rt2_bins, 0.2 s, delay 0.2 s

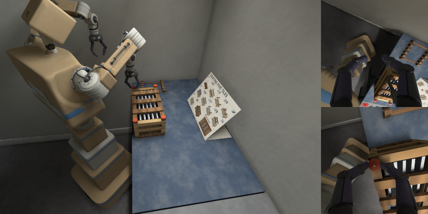R 397 -100 173, 0 0 -100, 53 -85 0, 23, tips 0 -20 146, 0 19 146. L 380 209 350, 0 0 -100, 94 -34 0, 34, tips 0 26 146, 0 -25 146. Base. Camera -229 -816 821, 60 43 -68, 60 -80 2

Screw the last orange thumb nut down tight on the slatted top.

0 128 127 128 127 129 46 239 128 127 129 128 130 129 128 128 128 128 128 128 186 128 128 128 128 128 128 128 128 128
